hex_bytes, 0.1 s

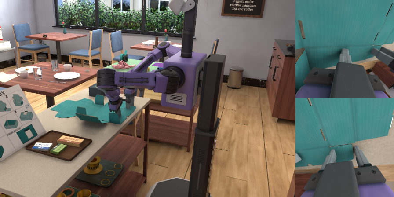R -102 706 1686, -3 100 -7, 33 8 94, 61. L -163 706 1518, 13 91 40, 30 -42 86, 0. Base. Camera 722, 1 36 93, 100 -3 0

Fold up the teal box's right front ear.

8007FC7F48008008005C7800800800800800800FFF800800800
